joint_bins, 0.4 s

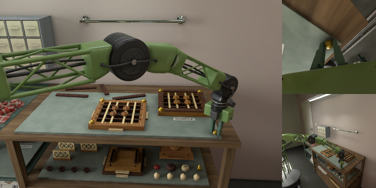R joints 17 84 34 0 62 -18, 1131 -327 11, 0 0 -100, 2 -100 0, 23. Torso joints 816. Base. Camera 274 -727 625, 63 65 -42, 71 -70 -1

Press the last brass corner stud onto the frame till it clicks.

127 119 141 128 124 129 0 128 128 128 128
